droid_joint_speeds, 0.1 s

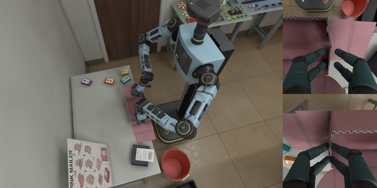R joints 46 31 -90 109 18 -79 -3, 420 -61 861, 48 0 -88, 1 100 0, 0, tips 19 -7 128, 19 5 128, -19 4 131, -19 -5 130. L joints 62 47 -91 105 61 -72 -27, 436 173 881, 9 0 -100, 1 100 0, 20, tips 18 18 131, 19 -18 131, -19 -18 131, -19 18 131. Torso joints 801. Base. Camera 542 646 2016, -13 -51 -85, -97 26 -1

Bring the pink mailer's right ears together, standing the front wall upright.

[0.00, 0.00, 0.00, 0.01, 0.00, -0.01, 0.00, 1.00, 0.000, 0.000, 0.000, 0.000, 0.000, 0.000, 0.000, 0.000, 0.000, 0.000, 0.000, 0.000, 0.00, 0.01, 0.02, 0.00, 0.06, -0.01, -0.05, 0.82, 0.000, 0.000, 0.000, 0.000, 0.000, 0.000, 0.000, 0.000, 0.000, 0.000, 0.000, 0.000, 0.000, 0.000, 0.000, 0.00]
